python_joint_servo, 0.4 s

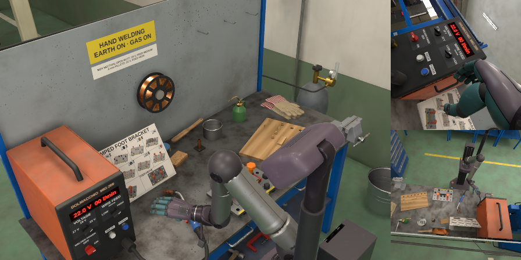R joints -28 40 -22 129 -21 -82 -15, 553 157 204, 84 14 -53, 30 69 66, 59, tips 15 11 125, 21 85 125, 4 85 125, -12 86 122, -27 89 109. Torso joints 745. Base. Camera -373 750 1332, 63 -53 -57, -67 -74 -5
arm.servo_j([-0.484, 0.698, -0.382, 2.256, -0.363, -1.423, -0.258])
arm.gripper.move(0.059)
arm.move_thumb(0.015, 0.011, 0.125)
arm.move_index(0.021, 0.085, 0.125)
arm.move_middle(0.004, 0.085, 0.125)
arm.move_ring(-0.012, 0.086, 0.122)
arm.move_little(-0.027, 0.089, 0.109)
torso.move(0.745)
base.move(0.000, 0.000, 0.000)

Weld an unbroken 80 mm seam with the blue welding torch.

arm.servo_j([-0.349, 0.621, -0.495, 2.121, -0.894, -1.121, 0.108])
arm.gripper.move(0.062)
arm.move_thumb(0.015, 0.008, 0.125)
arm.move_index(0.021, 0.086, 0.125)
